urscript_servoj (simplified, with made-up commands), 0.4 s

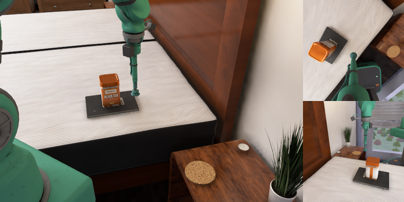R joints -8 22 31 81 -13 53 -7, 615 78 169, 0 1 -100, 0 -100 -1, 40. Torso joints 391. Camera -56 -382 674, 72 42 -55, 51 -86 0
servoj([-0.1338, 0.3894, 0.5429, 1.4146, -0.2320, 0.9233, -0.1177])
rq_move(0)
set_torso([0.391])

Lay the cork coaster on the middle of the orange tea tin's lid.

servoj([0.0351, 0.3475, 0.5940, 1.4934, -0.2129, 0.8226, -0.2510])
